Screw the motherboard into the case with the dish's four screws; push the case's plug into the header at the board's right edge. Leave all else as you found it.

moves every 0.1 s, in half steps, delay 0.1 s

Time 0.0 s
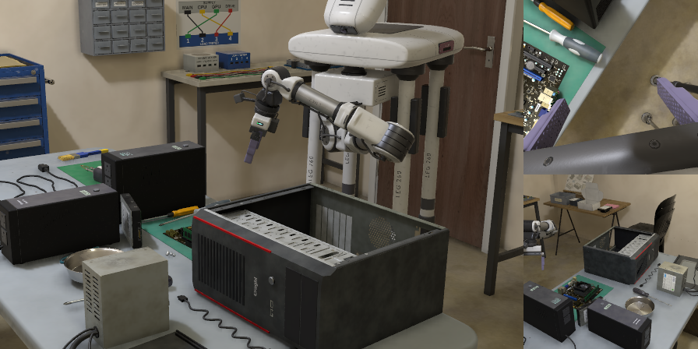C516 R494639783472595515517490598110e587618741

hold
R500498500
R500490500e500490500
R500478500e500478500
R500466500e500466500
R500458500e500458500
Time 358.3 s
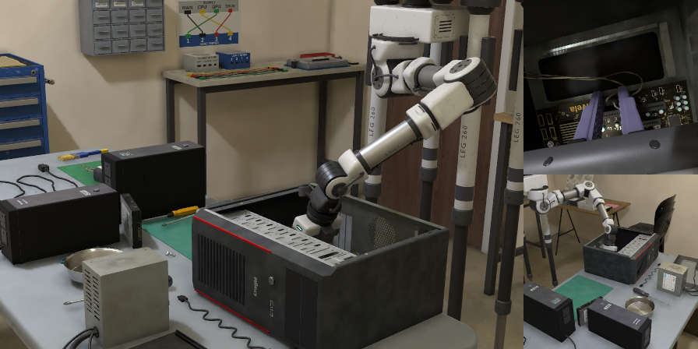C516 R526673667478593528579500561020e613566664

Re531556505
Re537568509
R502502499e538574513
Re534574515
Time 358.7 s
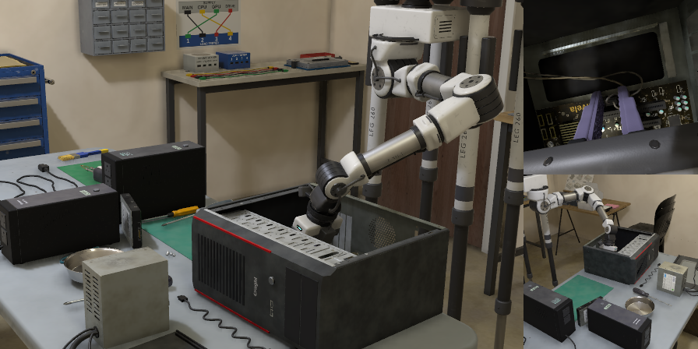C516 R525673667478593528579500562020e618574665

Re529580518
Re525580520
R502496499500500500504e517564518
R503486498e510528510
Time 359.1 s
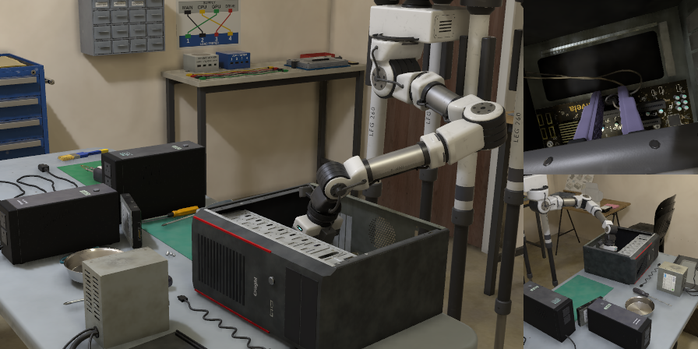C516 R526673667477593528579500562020e625593669

R503472498
R504458495
R507442489
R509424483503502501500
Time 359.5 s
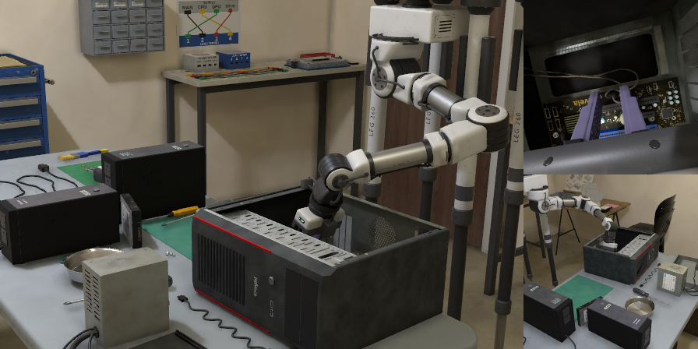C516 R526665666477593528579501562024e627590669

R511412482500500500500
R511406482494500501500
R513402486485498502500
R513402495477498500500
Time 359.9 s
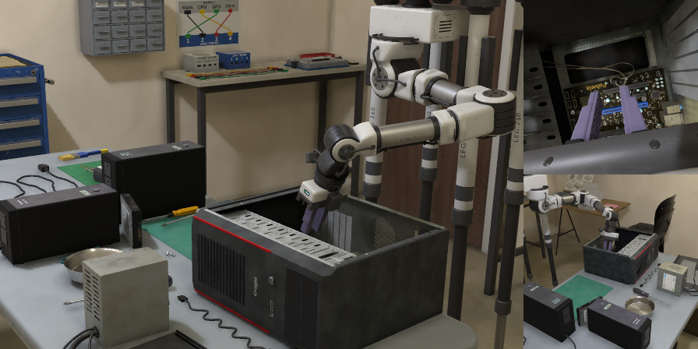C516 R529647662476594524578504562024e630579670

R513404499467496498500
R511408503462496499500
R511412503462496499500e522424522
R512414505462496499500e516428523
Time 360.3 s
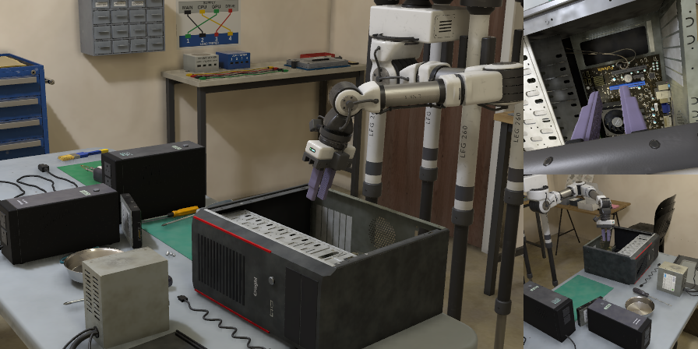C516 R531628662476597500577519561024e635563674

R511422503464496498500e513434523
R510434501469496499500
R505456501479498500500
R503478501
